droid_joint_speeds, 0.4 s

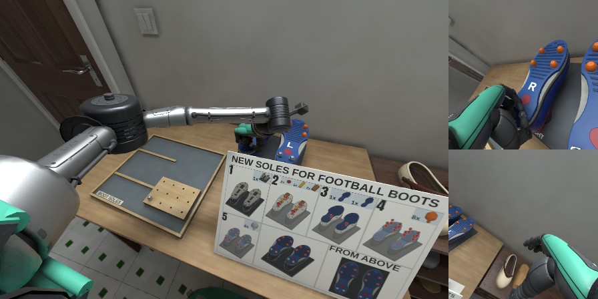R joints -2 128 37 88 117 -77 21, 480 -334 551, 0 0 -100, 100 0 0, 96, tips 15 -12 123, 21 106 124, 4 106 125, -13 107 122, -28 104 102. L joints 85 26 -90 90 46 -100 112, 556 103 135, 0 -1 -100, -67 -74 1, 3, tips 18 -33 106, 19 -59 108, 7 -43 68, -10 -40 60, -21 -40 55. Torso joints 258. Base. Head 20 39. Camera 128 30 554, 66 27 -71, 34 -94 -4

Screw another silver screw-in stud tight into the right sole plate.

[-0.01, 0.00, 0.00, -0.01, 0.00, 0.00, -0.01, 0.00, 0.000, 0.000, 0.000, 0.000, 0.000, 0.000, 0.000, 0.000, 0.000, 0.000, 0.000, 0.000, 0.000, 0.000, 0.000, 0.12, 0.60, -0.18, 0.52, -0.03, 1.21, -1.45, 1.00, 0.000, 0.000, 0.000, 0.000, 0.000, 0.000, 0.000, 0.000, -0.007, 0.000, -0.002, -0.004, -0.001, -0.003, -0.007, 0.000, 0.000, 0.000, 0.000, 0.00, 0.00]
